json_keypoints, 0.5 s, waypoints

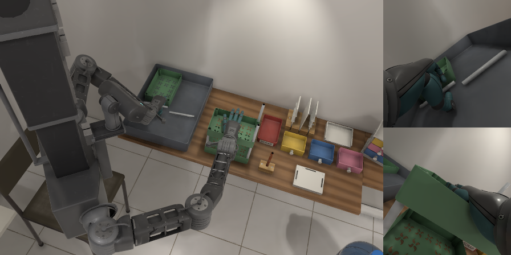R 721 138 112, 35 39 -85, 54 65 53, 30, tips 55 104 75, 27 144 97, 4 153 102, -18 145 97. L 491 450 23, 26 32 -91, -61 -68 -41, 18, tips 17 -22 106, 17 -67 108, 6 -43 74, -10 -40 66. Base. Camera 61 -747 1500, 28 55 -79, 92 -38 6
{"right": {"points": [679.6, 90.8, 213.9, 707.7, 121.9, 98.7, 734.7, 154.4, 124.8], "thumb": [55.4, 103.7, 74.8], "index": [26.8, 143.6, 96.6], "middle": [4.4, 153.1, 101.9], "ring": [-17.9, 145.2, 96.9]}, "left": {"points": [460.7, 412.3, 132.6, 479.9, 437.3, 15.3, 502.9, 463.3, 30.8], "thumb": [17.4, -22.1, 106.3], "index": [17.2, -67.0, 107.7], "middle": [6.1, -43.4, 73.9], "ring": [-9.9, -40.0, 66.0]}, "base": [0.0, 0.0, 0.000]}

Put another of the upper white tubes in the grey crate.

{"right": {"points": [671.8, 87.8, 187.0, 701.1, 125.6, 75.5, 720.5, 148.3, 93.9], "index": [26.1, 133.0, 107.2], "middle": [4.4, 153.0, 102.0], "ring": [-18.2, 142.7, 99.2]}, "left": {"points": [473.6, 404.9, 233.3, 508.7, 398.5, 117.7, 529.3, 420.3, 127.0], "thumb": [17.2, -27.1, 106.3], "index": [17.4, -65.7, 107.4], "middle": [6.1, -43.4, 74.9], "ring": [-9.9, -41.0, 66.0]}, "base": [-0.1, -0.1, 0.000]}
